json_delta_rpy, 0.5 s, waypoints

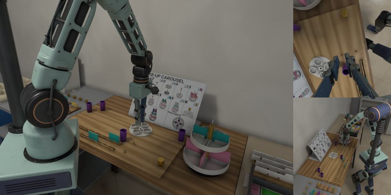R 360 221 173, 1 0 -100, -71 -70 0, 20. Base. Camera 159 -562 639, 25 88 -40, 97 -26 5

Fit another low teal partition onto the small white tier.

{"arm": {"position": {"x": -165.2, "y": 82.0, "z": -47.4}, "rotation": {"roll": 0.1, "pitch": 0.3, "yaw": 0.0}}}
